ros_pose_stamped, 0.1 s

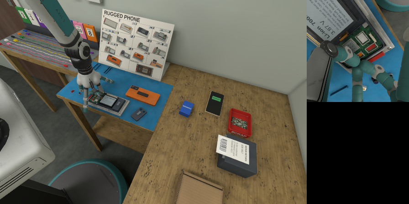R 409 187 24, 0 0 -100, -32 95 0, 3, tips 0 -9 133, 108 -35 134, 6 7 133, -7 8 133, -106 -35 135. Base. Camera 235 -355 604, 47 40 -79, 69 -72 4
pose: {position: {x: 0.4086, y: 0.1870, z: 0.0237}, orientation: {x: 0.162, y: -0.987, z: 0.000, w: 0.001}}
gripper: {position: 0.0034}
thumb: {thumb_x: 0.0000, thumb_y: -0.0087, thumb_z: 0.1328}
index: {index_x: 0.1075, index_y: -0.0347, index_z: 0.1342}
middle: {middle_x: 0.0063, middle_y: 0.0072, middle_z: 0.1329}
ring: {ring_x: -0.0070, ring_y: 0.0081, ring_z: 0.1334}
little: {little_x: -0.1064, little_y: -0.0346, little_z: 0.1350}
base: {forward: 0.0000, left: 0.0000, turn_left: 0.000}

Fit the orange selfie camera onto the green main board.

pose: {position: {x: 0.4087, y: 0.1872, z: 0.0324}, orientation: {x: 0.162, y: -0.987, z: 0.000, w: 0.001}}
gripper: {position: 0.0000}
thumb: {thumb_x: 0.0000, thumb_y: -0.0065, thumb_z: 0.1310}
index: {index_x: 0.1069, index_y: -0.0350, index_z: 0.1347}
middle: {middle_x: 0.0038, middle_y: 0.0056, middle_z: 0.1311}
ring: {ring_x: -0.0050, ring_y: 0.0065, ring_z: 0.1317}
little: {little_x: -0.1070, little_y: -0.0348, little_z: 0.1342}
base: {forward: 0.0000, left: 0.0001, turn_left: 0.000}
